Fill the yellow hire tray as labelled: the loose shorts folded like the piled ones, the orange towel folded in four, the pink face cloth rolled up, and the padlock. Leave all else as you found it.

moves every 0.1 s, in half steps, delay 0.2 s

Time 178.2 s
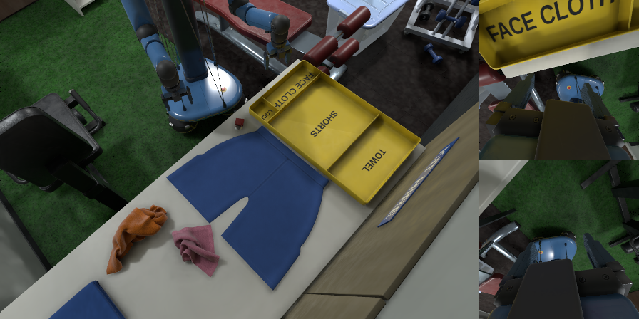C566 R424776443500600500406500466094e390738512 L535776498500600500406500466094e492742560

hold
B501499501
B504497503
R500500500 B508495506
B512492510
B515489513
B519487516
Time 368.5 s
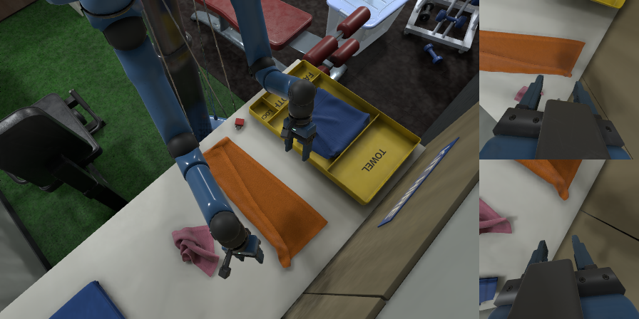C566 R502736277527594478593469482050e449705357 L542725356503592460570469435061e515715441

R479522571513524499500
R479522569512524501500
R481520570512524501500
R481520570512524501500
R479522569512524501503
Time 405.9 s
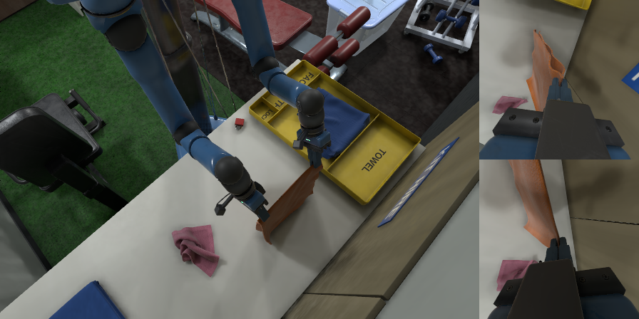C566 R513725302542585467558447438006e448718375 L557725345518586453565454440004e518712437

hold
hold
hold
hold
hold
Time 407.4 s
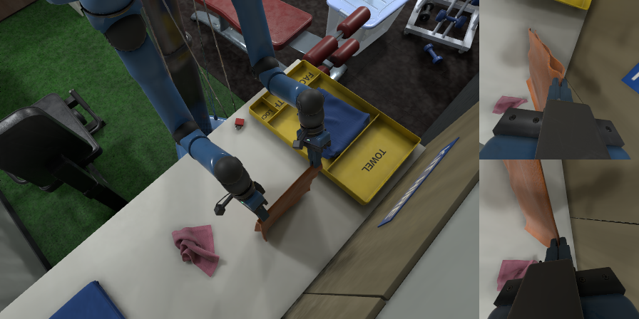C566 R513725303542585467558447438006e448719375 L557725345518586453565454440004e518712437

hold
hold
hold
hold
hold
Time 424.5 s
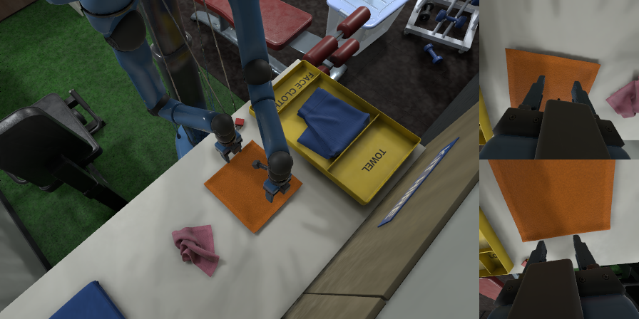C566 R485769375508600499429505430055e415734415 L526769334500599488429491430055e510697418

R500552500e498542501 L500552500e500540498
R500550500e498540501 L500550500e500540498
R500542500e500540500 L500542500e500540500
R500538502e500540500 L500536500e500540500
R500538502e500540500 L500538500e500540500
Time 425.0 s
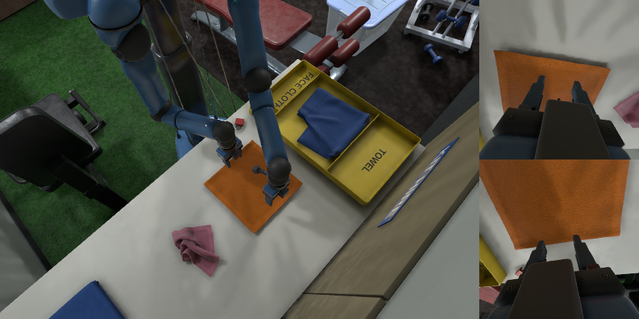C566 R485781375508600499429505430055e415745416 L526781334500599488429491430055e510708418

R500536500e500540500 L500536500e500542500
R500526500e504542499 L500526500e499546504
R500512500 L500510500
hold
R500498500
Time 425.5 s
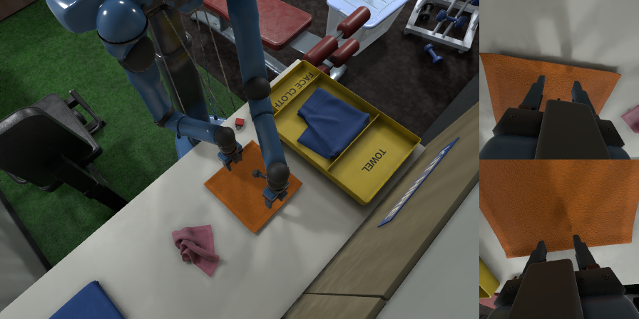C566 R485789375508600499429505430055e415755415 L526789334500599488429491430055e510719418

hold
hold
R500502500 L500502500
R500510500e500510500 L500510500e500510500
R500520500e500522500 L500520500e500522500
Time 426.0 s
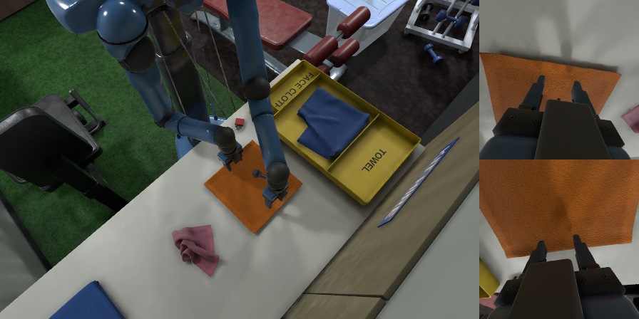C566 R485789375508600499429505430055e415755415 L526789334500599488429491430055e510718418

R500524500e500528500 L500526500e500528500
R500516500e500520500 L500518500e500520500
hold
hold
hold
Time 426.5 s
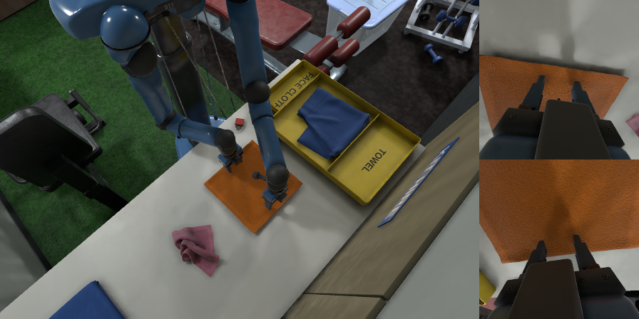C566 R485793375508600499429505430055e415760415 L526793334500599488429491430055e510723418

hold
hold
R497502503500500502500 L500500500503500497500
R494502507499500506503 L500500500506500491503
R494502507496500507500 L498500500507500489500
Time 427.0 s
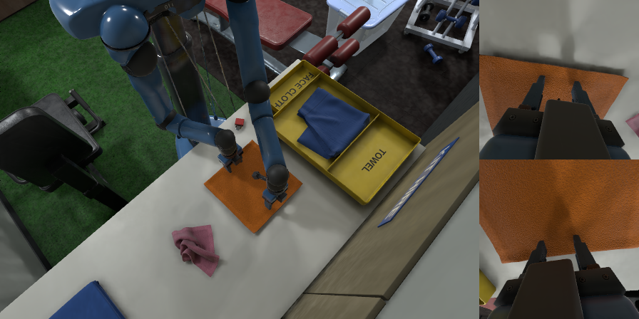C566 R485793375508600498429504430055e415760415 L526793334501599489429493430055e509723418

R497502503497500505500 L498502500504500491500
R498504501 L500504500503500495500
R500506500500500502500 L502506500
R500510500 L500510500
R500512500 L500514502
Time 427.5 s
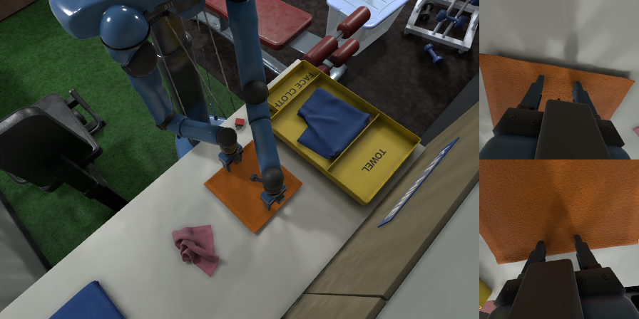C566 R484794376504600496429500429058e415760415 L526794334507599493429500430058e508719415

R500514502 L500512500
R500514502 L500514500
R500512500 L500514502
hold
hold
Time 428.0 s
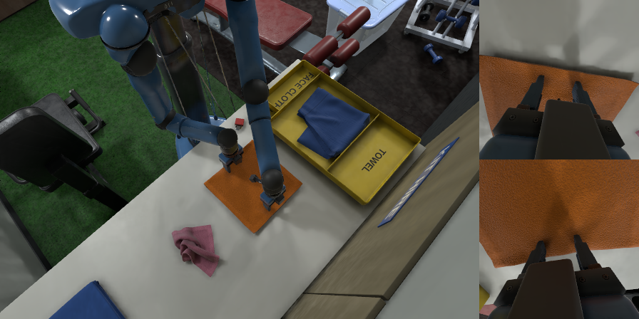C566 R484796376504600496429500430058e415759415 L526796334508599492429500430058e508716413

R498512500502500500492 L500512502500500500491
hold
hold
hold
hold
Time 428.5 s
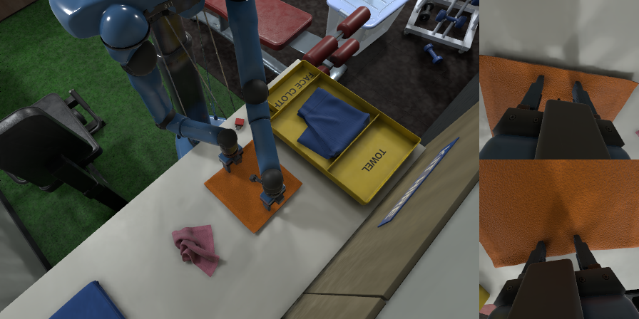C566 R484796376504600496429500430051e415759415 L526796334508599492429500430049e508717414

hold
R500510500500500500492 L500512502502500500493
hold
R498512500502500500492 L501512502500500500492
hold
L501512502
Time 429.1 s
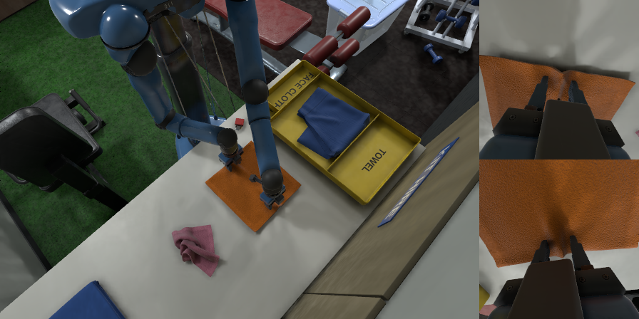C566 R484796376504600496429500430037e414760416 L526796334508599492429500430037e508717414

hold
R498512500500500502493 L501512502502500500493
hold
R500512500502500500490 L501512502502498500491
R500512500502500500490
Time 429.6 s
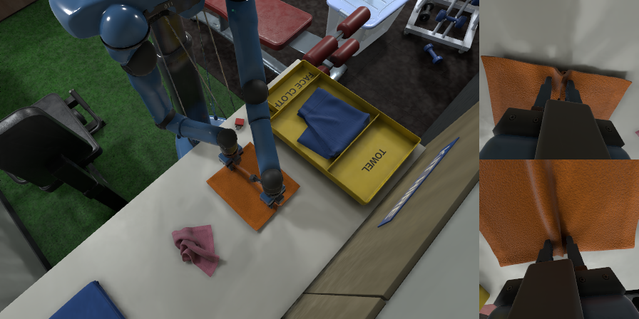C566 R484796376504600496429500430030e414759415 L526796334508599492429500430029e508717414

R498512500501500502493 L501514502500500500492
hold
R498512500502500500492 L501514502502500500492
hold
R498512500501500502493 L501516502500500500494
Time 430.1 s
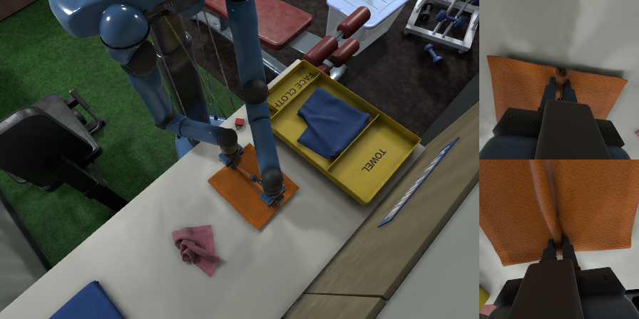C566 R484796376504600496429500430014e415759415 L526796334508599492429500430011e508717414

R498512500501500502493 L501516502500500500494
R498512500502500500494 L503516503502500500495
R498512500502500500494 L503516503502500500495
R500510500500500500494 L503514503500500500495
R500498498499500498500 L504502501498500500500
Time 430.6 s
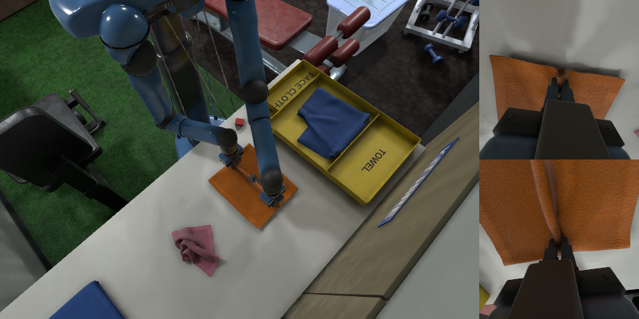C566 R484796376504600496429500430013e415760415 L525796334507599493429500430009e508716413

R502484499495500495500 L506488499496500499500
R503476497494500492500 L509476498
R504470499494500490500 L509468498496502499500
R504466499494500490500 L505466497494502499500
R504466499492500490500 L504466499494500499500
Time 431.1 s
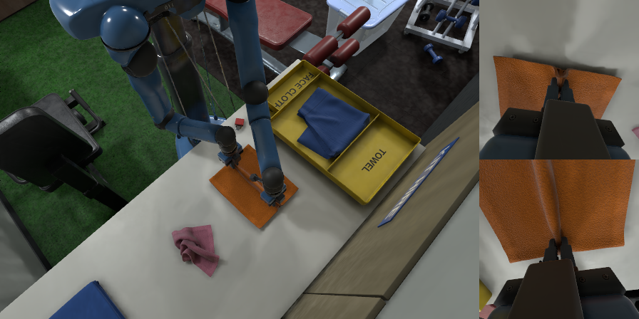C566 R485792376509599492429501430011e413760416 L527792333508599491429499430009e508722417

R503468497492500490500 L505466497494500499500
R503468497492500490500 L505470497496500501500
R505468497494500490500 L505470495496500501500
R505472497494498492500 L505470497496500499500
R502482499 L502480499496500499500
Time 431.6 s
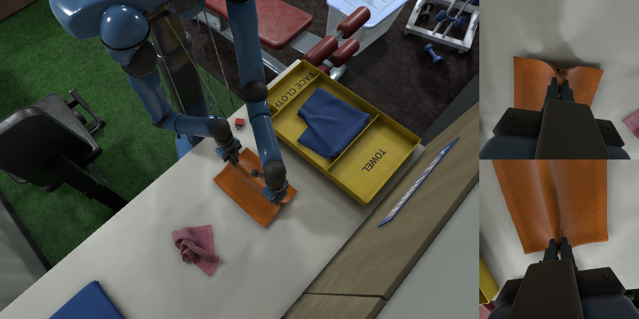C566 R486783375519597485429503430011e411759417 L528783333508599486429496430009e508725420

R500494502499500498500
hold
hold
hold
R505480495497498495500 L509480496494500501500
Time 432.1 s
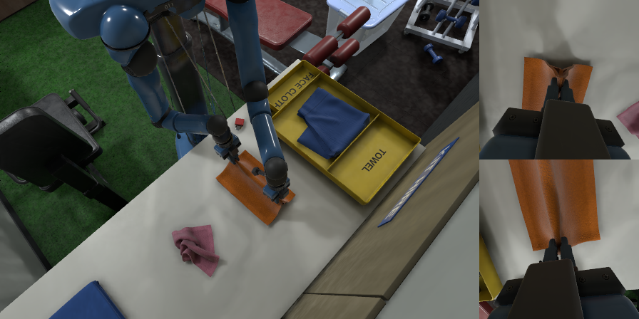C566 R487780375522596483429504430011e410759418 L528780332508598484429495430009e508726420

R513460491492496490500 L520460495489498502500
R515454487490494489500 L524454495489494502500
R513456487490494489500 L525456498489494502500
R513458487490492489500 L527458498487492503500
R514460485490490489500 L527460498487490503500
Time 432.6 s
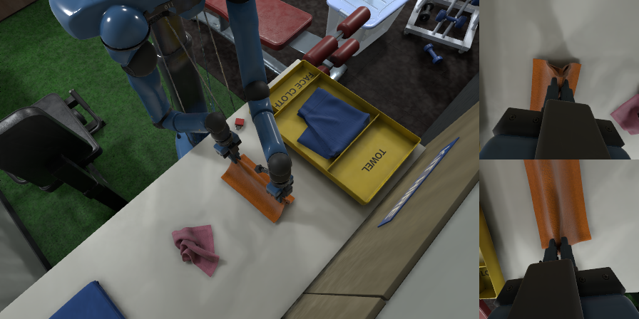C566 R490771372530593478432504427011e412759417 L533771331508597477431489428009e510727422

R514462485490490491500 L529462499489490502500
R514464485489490493500 L531466501489490502500
R514466483489488493500 L531468501489488502500
R514470483489488493500 L532470504489486502500
R515472481489488493500 L534474504489486502500
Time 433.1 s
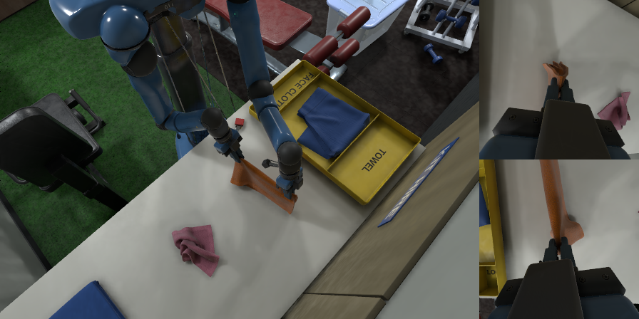C566 R493762368539588473439502421011e417760414 L540762332509595469437481424009e514728424

R515472479489486495500 L535476507491484502500
R513474479486482497500 L537474509491480504500
R512476476486480497500 L538474513489478503500
R513476472484480498500 L539476518489476503500
R516476469482478500500 L541478518488474505500
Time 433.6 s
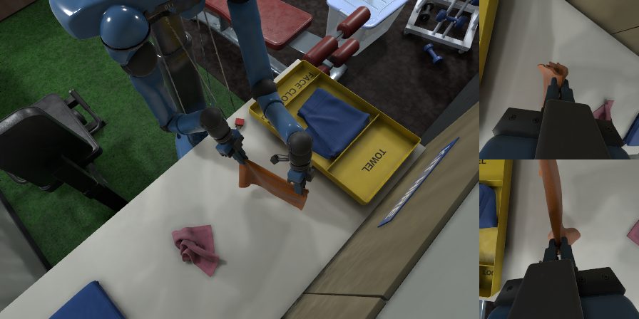C566 R498754361548582470452495412011e421760412 L550754334512592462452472417009e518729426

R518476469482478500500 L542478521488474505500
R518478467482478500500 L542480522488472507500
R521480466481476502500 L539482524488472507500
R524482467481476502500 L539484524488472507500
R526486469481478502500 L539488526490474508500
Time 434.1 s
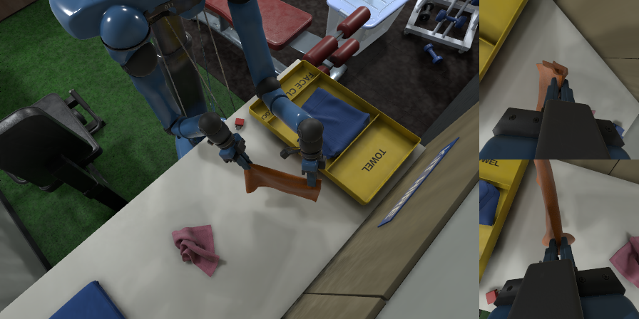C566 R502748353554577467470481407010e427759407 L560748339515589456472461412009e522732430

R528490470483480502500 L537490525490474508500
R531490473485480503500 L539492524490476508500
R532494477485482501500 L536494521490478506500
R520498486490490500500 L523498514493486502500
R505498495
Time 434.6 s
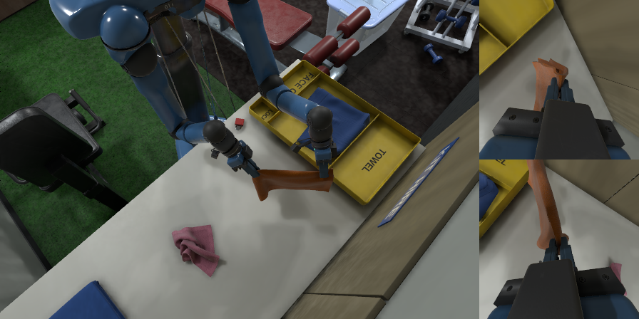C566 R511745345559573466489466407010e432758401 L570745346519585452495452413009e525735435

hold
hold
hold
hold
hold
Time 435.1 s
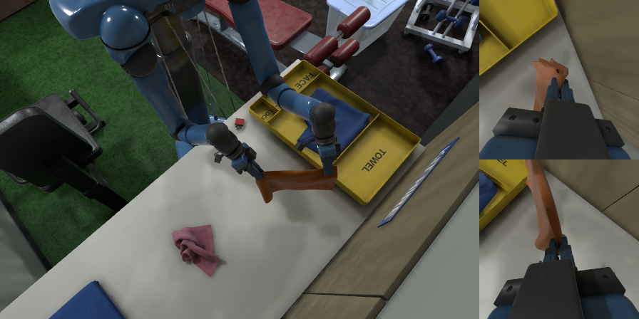C566 R512745344560572466491463407010e433758401 L572745347521584451498450413009e525735436

hold
hold
hold
hold
hold
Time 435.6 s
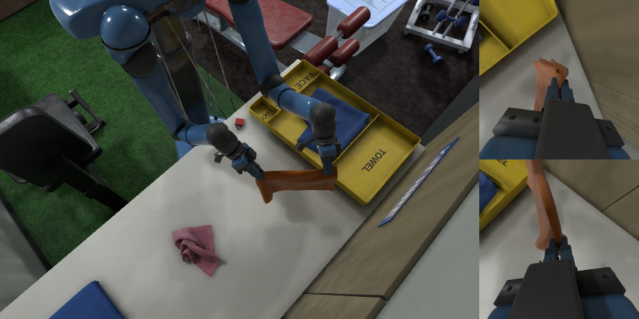C566 R512745344560572466491463407010e433758401 L572745347521584451498450413009e525735436

hold
hold
hold
hold
hold
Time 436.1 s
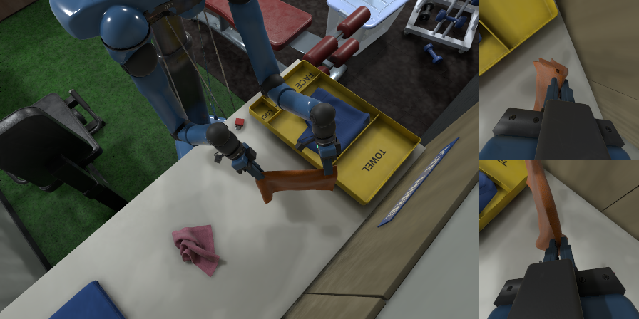C566 R512745344560572466491463407010e433758401 L572745347521585451498450413009e525735436

hold
hold
hold
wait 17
R513498491492492508500 L513498513497488503500
R527494482482486514500 L527494525497478505500
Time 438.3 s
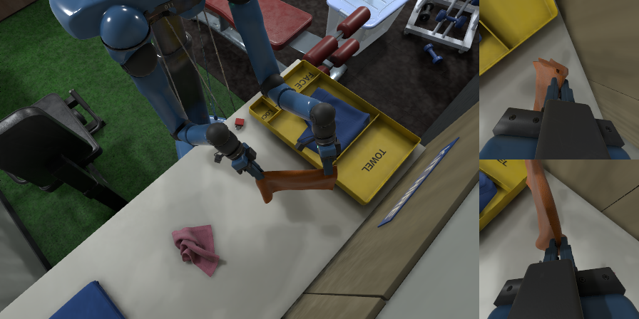C566 R513745343560572466492462408010e433758401 L572745347521584451499450414009e525735436

R536492478478486515500 L534492531497474505500
R540492479478486515500 L534492531495476503500
R542490481480486514500 L532494530495476503500
R541490483480486514500 L532492530495478503500
R545492486483486512500 L532492528495478503500
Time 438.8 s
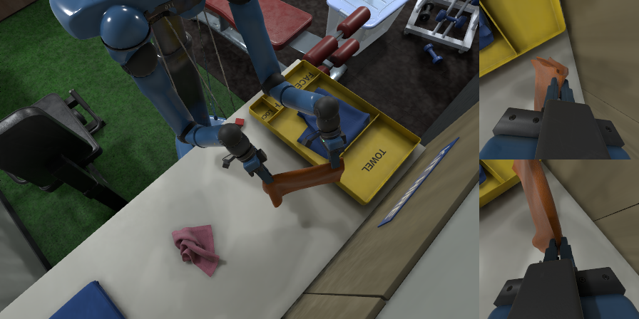C566 R523743338555573460511446417010e442755396 L580743355528583453520447418009e527737439

R546492488483486512500 L532492528494478501500
R548492489483488510500 L535492527494480501500
R549492491486488509500 L535492525496482501500
R551492494486488509500 L535492525496484501500
R553492494488490507500 L537492525494484499500
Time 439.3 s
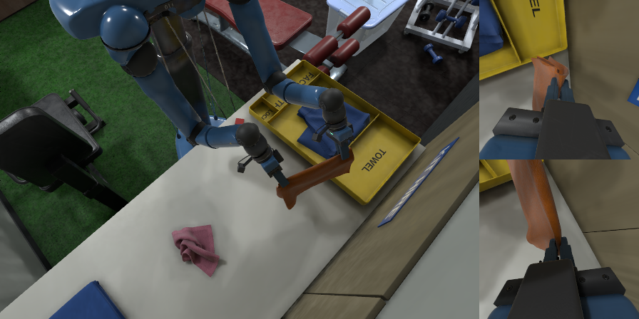C566 R535741335553572456525437427010e452750393 L589741362535582454534443425009e529738442

R554492497488490505495 L539492526494484499500
R556492499489490503500 L541492526494484499500
R559494502489490503500 L543492527495484497500
R563494503487490503500 L547492528495486497500
R565492503487490503500 L549492528495486497500
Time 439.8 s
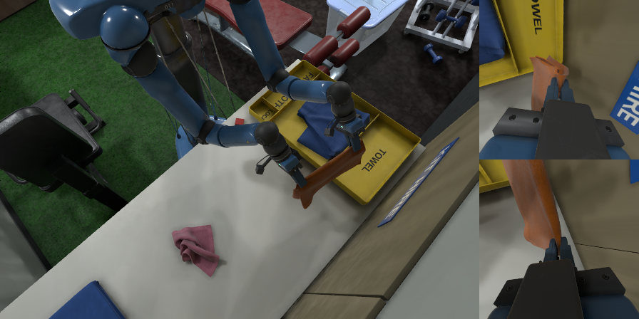C566 R552739334554570453536431437009e462745391 L601739369543579455543439434009e532738445

R567492506487490501500 L549492528495486497500
R568492508487492501500 L551492529493486496500
R566492510487492501500 L553492527493488494500
R565492512488494499500 L554492525495490495500
R563494511490496498500 L552492523495492497500
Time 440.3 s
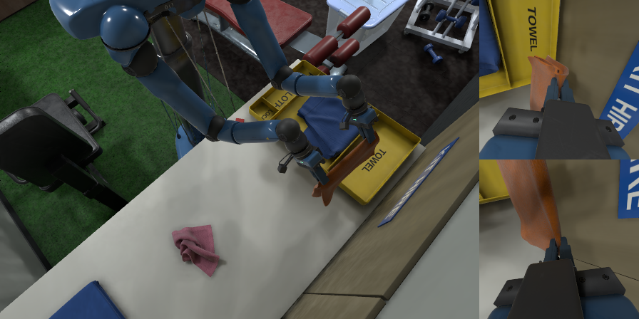C566 R571737336557565451541425449009e472739391 L615737377550575457548434442009e537738448

R561494513492496498500 L552492523495494497500
R557494512492498498500 L551492519495496495500
R554496513493498496500 L552494517495496495500
R552496515495500495500 L552494517495498495500
R552496515497500495500 L552494515
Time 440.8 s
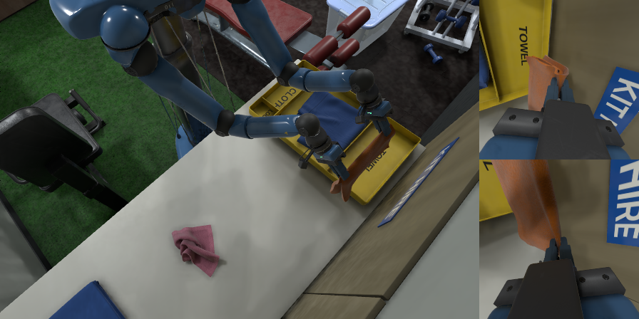C566 R586736339560561448541421454009e481731393 L628736381554571456548430446009e543735450

R550496514497500497500 L550494514497500497500
R548496514495500497500 L550494514495500495500
R548494514495500495500 L550496516495498495500
R548494514497500495500 L548494514495498497500
R548496514497500495500 L546494513495500497500
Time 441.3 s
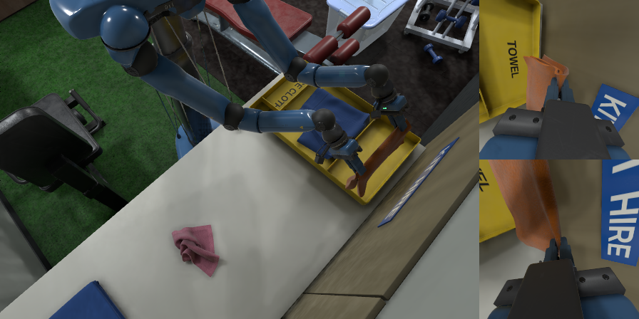C566 R599735343562557446538418456009e489723395 L642735385556568454546427449009e550731452

R546498513495500495500 L546496513497500495500
R547498511 L548496514497500495500
R547498511497500497500 L546496513497498497500
R542498512497500497500 L542496512497498497500
R525498508 L525496508
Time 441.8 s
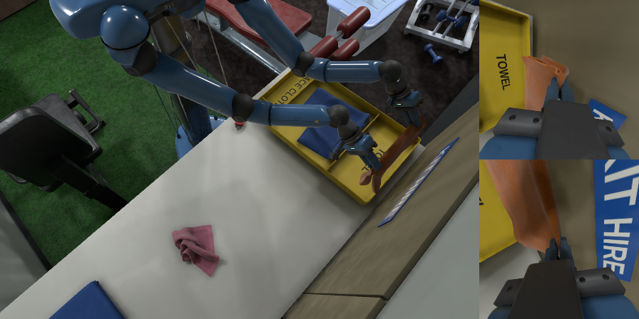C566 R614734347564554445535416459009e497710396 L656734389558565452544425451009e557725454

R508498502499500498500 L507498504499500498500
hold
hold
hold
hold
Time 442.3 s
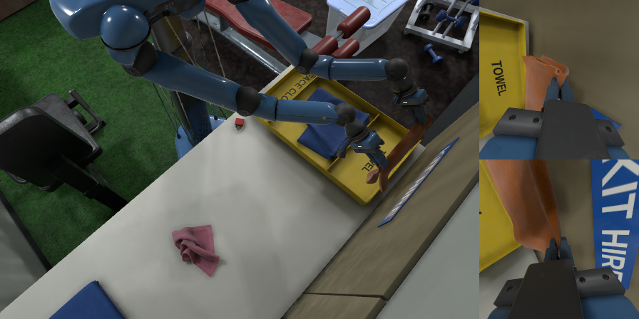C566 R616734347565553445534415459009e500705396 L659734389559564451543424451009e558723454

hold
hold
hold
hold
hold
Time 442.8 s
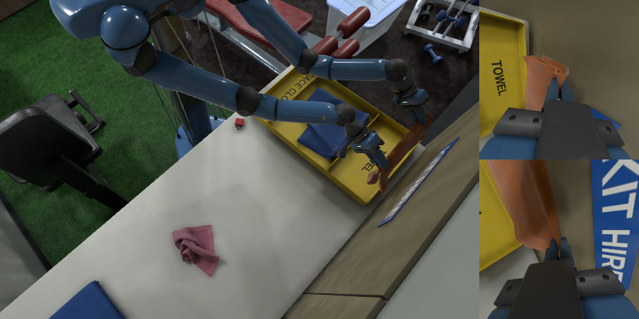C566 R616734347565553445534415459009e500705396 L659734389559565451543424451009e558723454

hold
hold
hold
hold
hold
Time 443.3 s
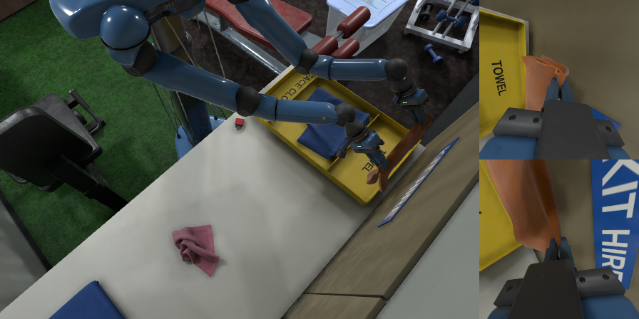C566 R616734347565553445534415459009e500705396 L659734389559565451543424451009e558723454

hold
hold
hold
hold
hold
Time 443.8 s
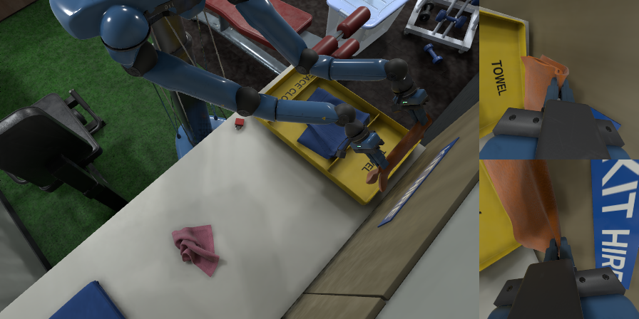C566 R616734347565553445534415459009e500705396 L659734389559565451543424451009e558723454

hold
R498508500e498512500 L500506502e498512501
R498522500e498526500 L500522502e498526501
R498538500e500538500 L500538500e498540501
R500548500e500542500 L502548500e498546501
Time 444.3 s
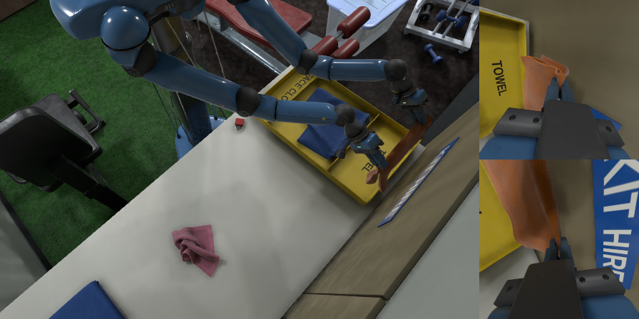C566 R616737347565553445534416459009e500707396 L658736390559565451543424451009e558726455

R500550500e500544500 L500550500e498548501
R500544500e500544500 L500546500e498546501
R498540500e500544500 L500540500e498546501
R498538500e500544500 L500538502e500544502
R498540500e500544500 L500538502e498544501
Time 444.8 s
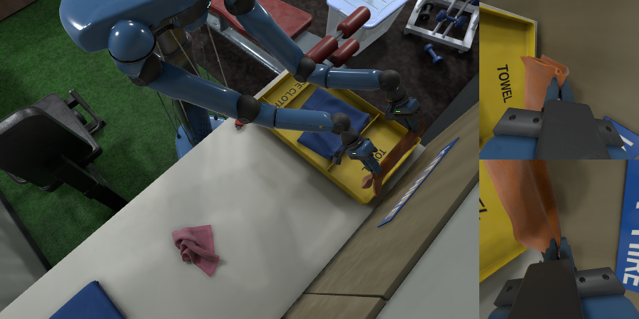C566 R616750347565553445534416459009e500719396 L659750389559565451543424451009e558738455

R498540500e500544500 L500540500e498544501
R500536500e500542500 L500536500e500542500
R500524500e500540500 L500524500e502538500
hold
L500498502
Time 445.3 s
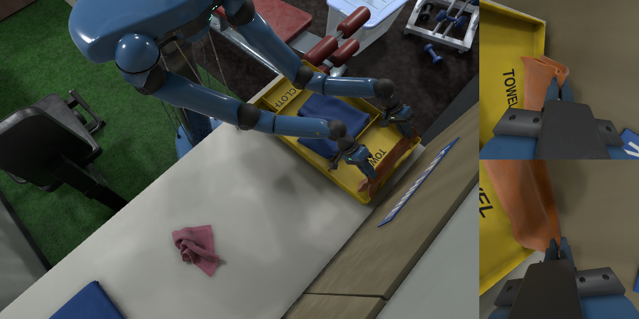C566 R616760347565553445534415459009e500730396 L659760389559565451543424451009e558749455

hold
hold
hold
hold
R498500500
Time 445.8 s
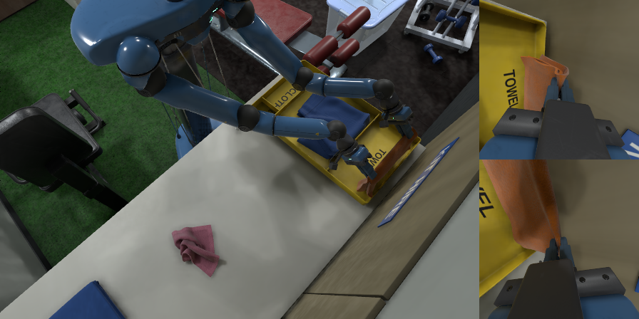C566 R616760347565553445534415459009e500731396 L659760389559565451543424451009e558749454

hold
hold
hold
hold
hold
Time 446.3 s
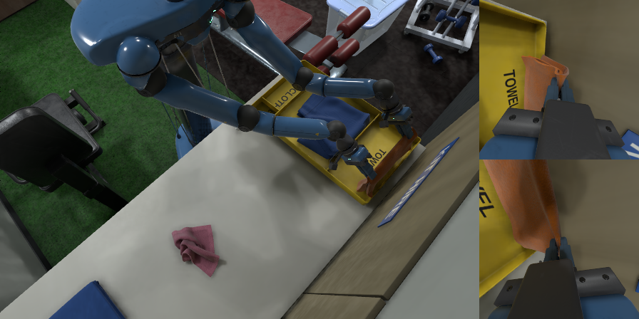C566 R616760347565553445534415459009e500731396 L659760389559565451543424451009e558749454

hold
hold
hold
hold
hold
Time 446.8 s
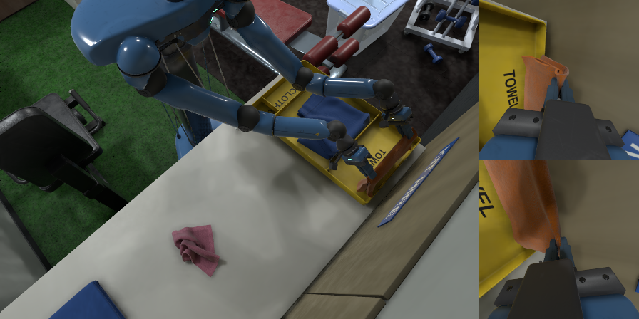C566 R616760347565553445534415459009e500731396 L659760389559565451543424451009e558749454

hold
hold
hold
hold
hold
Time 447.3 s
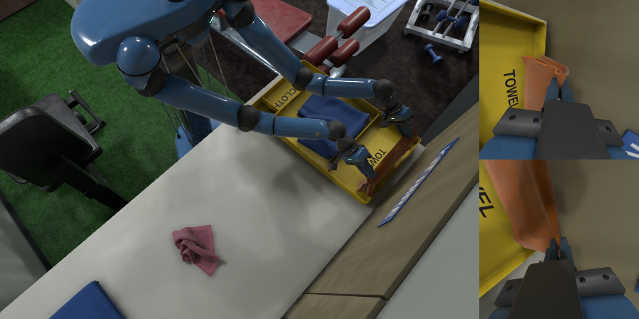C566 R616760347565553445534415459009e500731396 L659760389559565451543424451009e558749454

hold
R505500495501498496500 L507500496
R513500491504496493500 L513500491
R513502489504496493500 L513502491
R510506492502496492500 L512504493
R507506496501496494500 L509506496
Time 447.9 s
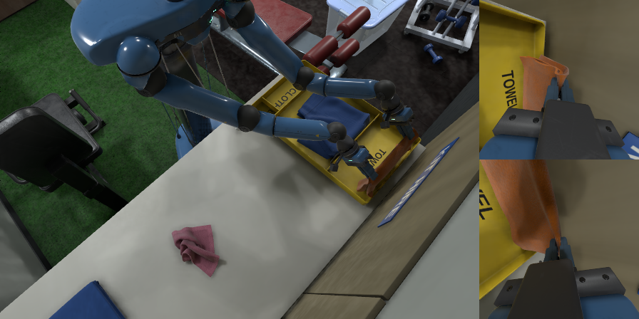C566 R618760346567552447533415458009e500729395 L660760388559565451543424451009e560747454

R504506499503498497500 L504504499
R501508502 L501508502
R497514503502500500500 L499514506
R495516505501500502500 L496518507500500500500
R494518507503500505500 L494518509502500500500
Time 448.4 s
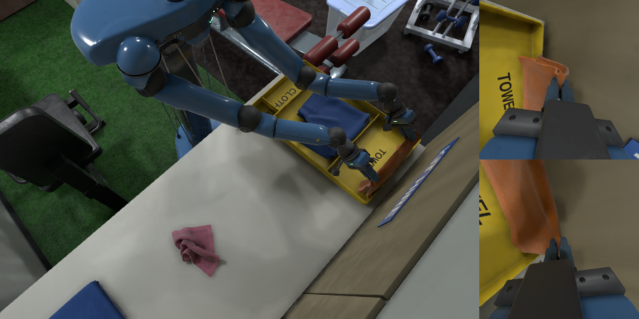C566 R619763346570551450531416456009e501728394 L662763388559565451543424451009e560747454

R489518512503500505500 L489516512501498502500
R486514515502500507500 L486514515501498502500
R480514522504502509500 L481512520501500502500
R477512525504502509500 L477512525503500503500
R475516527504502509500 L477514527503500503500
